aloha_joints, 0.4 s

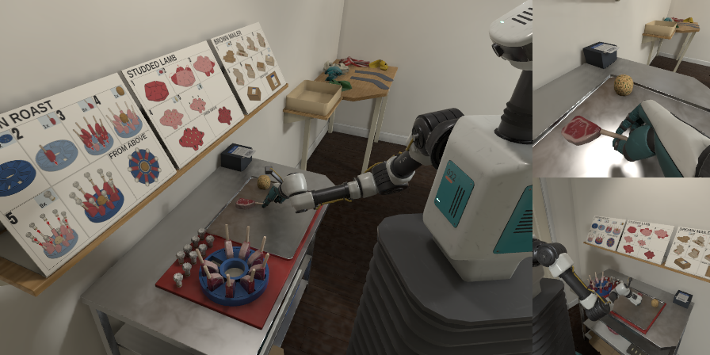R joints -12 38 83 -5 -60 135, 363 -594 38, 54 -7 -84, -30 -95 -11, 0, tips 15 37 124, 16 57 126, 6 44 69, -10 40 61, -21 40 54. Torso joints 444. Base. Camera 507 515 884, -11 -83 -54, -99 11 3
[-0.203, 0.671, 1.450, -0.090, -1.040, 2.349, 0.00, 0.015, 0.037, 0.124, 0.016, 0.057, 0.126, 0.006, 0.044, 0.069, -0.010, 0.040, 0.061, -0.021, 0.040, 0.054, 0.444, 0.000, 0.000, 0.000]

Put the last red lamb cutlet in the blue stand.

[-0.128, 0.831, 1.533, 0.211, -1.181, 2.352, 0.00, 0.015, 0.040, 0.123, 0.016, 0.054, 0.125, 0.007, 0.044, 0.068, -0.010, 0.041, 0.061, -0.021, 0.040, 0.055, 0.444, 0.000, 0.000, 0.000]
